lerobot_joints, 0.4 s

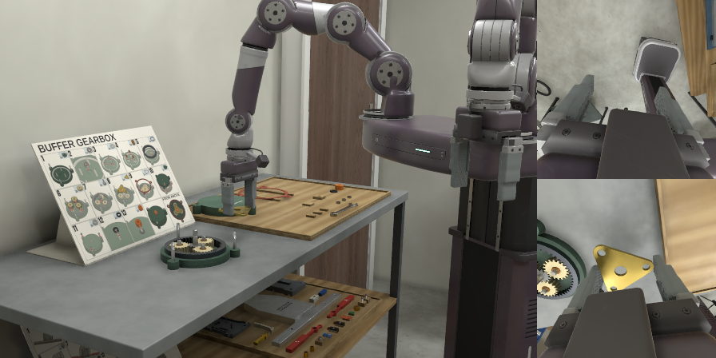R joints 30 43 27 98 -2 12 33, 371 -373 84, -1 0 -100, -88 -48 1, 77. L joints 39 -7 31 127 0 29 -39, 248 340 274, 0 0 -100, 0 -100 0, 94. Torso joints 866. Base. Camera 973 1089 483, -41 -89 -20, -91 42 1
{"right_j1.pos": 30.5, "right_j2.pos": 43.5, "right_j3.pos": 26.6, "right_j4.pos": 97.9, "right_j5.pos": -1.9, "right_j6.pos": 12.2, "right_j7.pos": 32.8, "right_grip.pos": 82, "left_j1.pos": 39.1, "left_j2.pos": -6.6, "left_j3.pos": 30.8, "left_j4.pos": 126.7, "left_j5.pos": -0.1, "left_j6.pos": 29.1, "left_j7.pos": -39.0, "left_grip.pos": 100, "t1.pos": 865.6, "forward.pos": 0.0, "left.pos": 0.0, "turn_left.pos": 0.0}

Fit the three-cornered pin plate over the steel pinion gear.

{"right_j1.pos": 18.4, "right_j2.pos": 49.1, "right_j3.pos": 21.2, "right_j4.pos": 87.7, "right_j5.pos": 0.2, "right_j6.pos": 21.9, "right_j7.pos": 37.1, "right_grip.pos": 71, "left_j1.pos": 39.2, "left_j2.pos": -6.6, "left_j3.pos": 30.8, "left_j4.pos": 126.7, "left_j5.pos": 0.0, "left_j6.pos": 29.1, "left_j7.pos": -39.2, "left_grip.pos": 100, "t1.pos": 865.6, "forward.pos": 0.0, "left.pos": 0.0, "turn_left.pos": 0.0}
